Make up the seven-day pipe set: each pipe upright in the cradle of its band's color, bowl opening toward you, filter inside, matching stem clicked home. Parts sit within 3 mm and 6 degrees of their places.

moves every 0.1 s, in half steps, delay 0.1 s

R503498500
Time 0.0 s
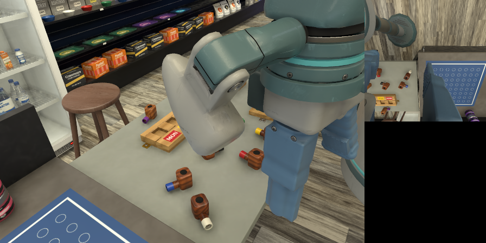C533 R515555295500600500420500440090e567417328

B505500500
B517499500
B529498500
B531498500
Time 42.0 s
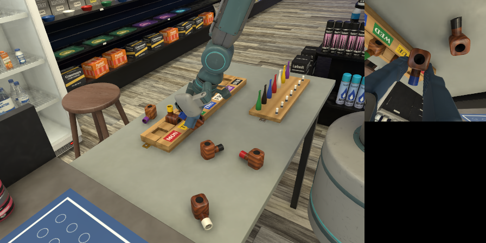C533 R489615427463591518483513402037e553472395

R514484582507520531500
R514484582508520532500
R515486580508520532500
R515484580508520532500
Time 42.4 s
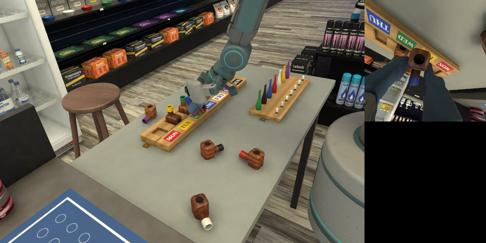C533 R492612444446580528467510406037e557473404

R514484582508520532500
R514486582510518534500
R514488582511518532500
R512496580511518532500
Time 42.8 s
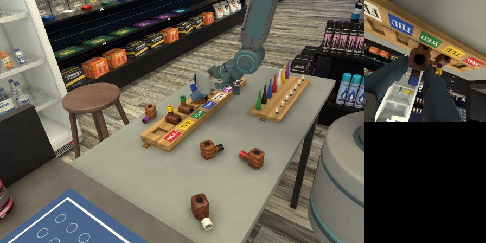C533 R494609462434563540452505412037e559478415

R509508575511516532500
R502524559509510525500
R499532542505506515500
R495530523502502507500
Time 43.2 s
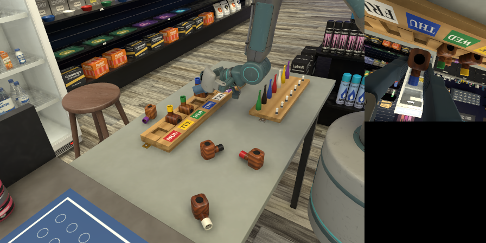C533 R496611478427545551443500418037e557490428

R497520509
R499508501
R501502499
hold
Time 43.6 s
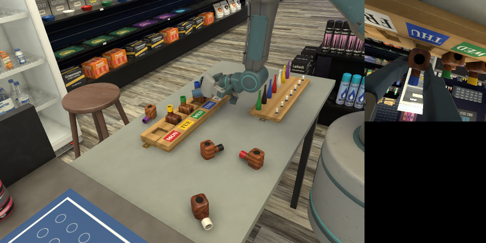C533 R495616481426542552442498418037e555496433

R501498499
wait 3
R500496497
hold
hold
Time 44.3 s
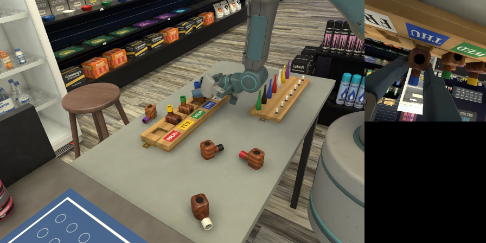C533 R495616481426543552442498418037e555496433

hold
R492500506
R483504512499502501500
R486512509
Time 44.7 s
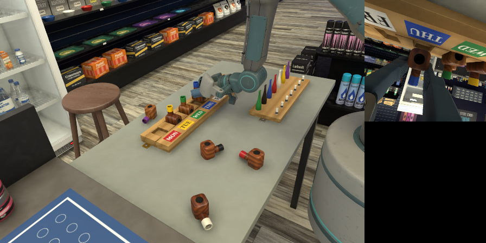C533 R493617482426543552442498418037e555497433

R496516502
R503518497
R503518497
R501516499
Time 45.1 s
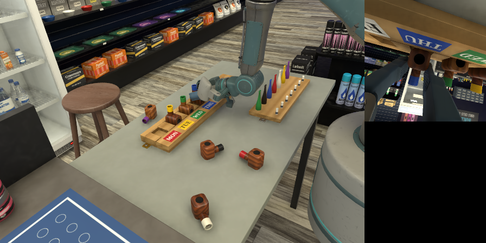C533 R492621483426543552442498419037e553500434

R500516497500500500511
R500508497
R498500496
hold
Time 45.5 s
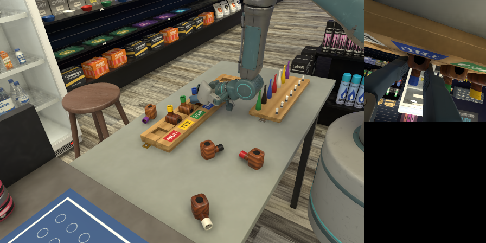C533 R492624483426542552442498419041e552503436

hold
hold
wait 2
R507484493
R514468485500498500507
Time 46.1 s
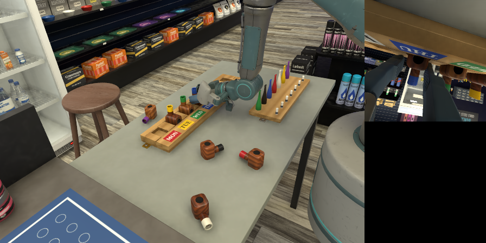C533 R492624482426543552442498419048e551503435

R520452467500492492500
R522448450498486482500
R516462433496480475500
R507484422496476472500
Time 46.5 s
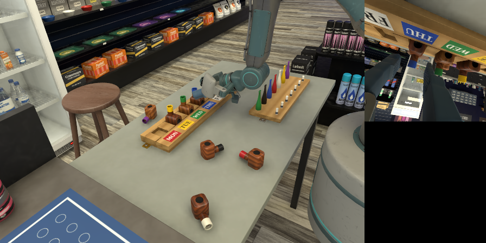C533 R496614474426549547447502415055e556492430

R502498419498474470500
R503500421498474470500
R505498422498472470500
R505498422500472470500
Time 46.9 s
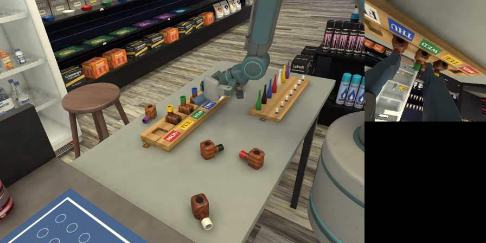C533 R496614458431565532465510407055e558482420

R503498426503472473500
R503500426503470473500
R503500429503470473500
R503498432506470473500
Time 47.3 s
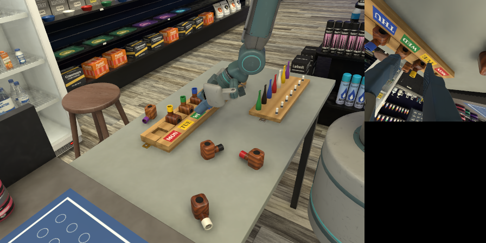C533 R497614442441578521488517402055e559475410

R505498433508470474500
R505498433508470477500
R505498436508470477500
R506498438509470476500
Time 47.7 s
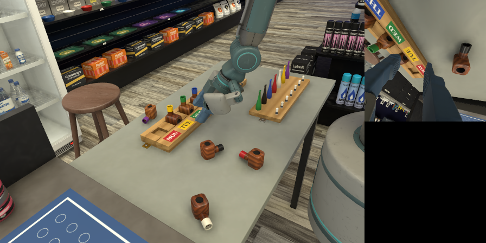C533 R497614428452586514514523404055e559471400

R505498439511470477500
R505500442511472480500
R504500457508480486500
R505500474505488491500
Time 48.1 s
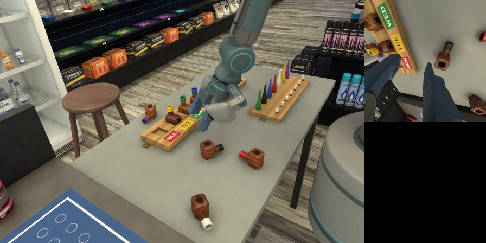C533 R498614416464592513537527411055e558468392

R505502483504490493500
R505502483503492494500
R505500480503492494500
R505500480503492494500
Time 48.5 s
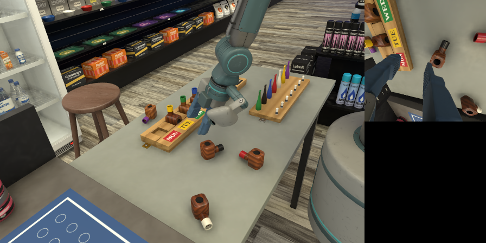C533 R498614413468594513544527415055e557468389

R505500483503492494500
R505500477507488493500
R504498460511478488500
R507498449515472484500
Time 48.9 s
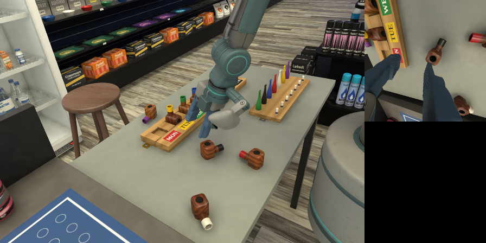C533 R498614408472595513553527420055e556467386

R507500446518470481500
R507500449518470481500
R507498449516470482500
R507498452518470484500
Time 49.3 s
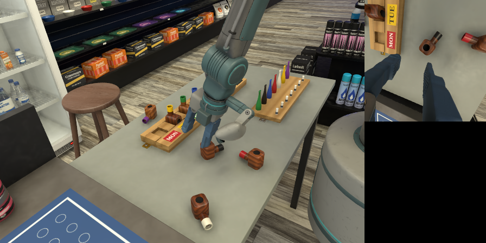C533 R499614397481596521573528438055e554467377

R505498450518470484500
R504498452518470484500
R506496453518470484500
R504494455519470485500
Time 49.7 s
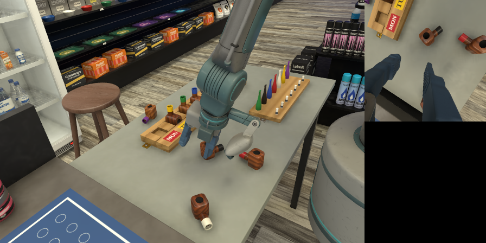C533 R499614387487594530588525460055e552468368

R504494455521470487500
R504496455521470487500
R504496455522470488500
R501496455522470488500
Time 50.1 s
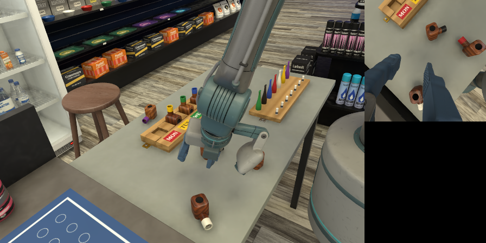C533 R500613377488590542597520484055e550470358

R501496455522470488500
R503496456524472489500
R503496456525472491500
R503500456525472491500
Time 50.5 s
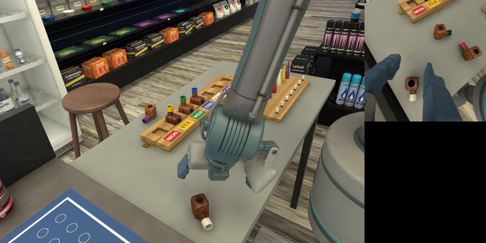C533 R500612367485583554599513509055e548473347

R501504458525474491500
R502508463522476491500
R500512470520480494500
R501514479513488495500
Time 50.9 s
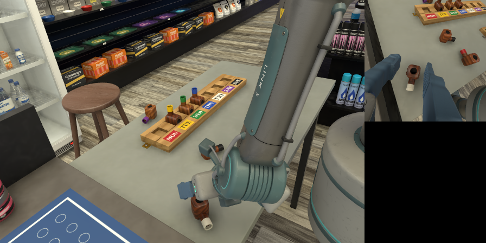C533 R499614359479573565596503528055e545478335

R502518486
R504514493
R503506497
hold
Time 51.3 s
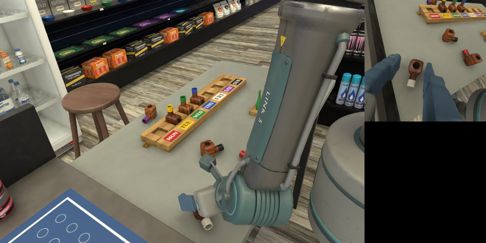C533 R499617356478571567595500532055e543483330

hold
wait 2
R503498500501498501500
R504498501
R504498501500500500500
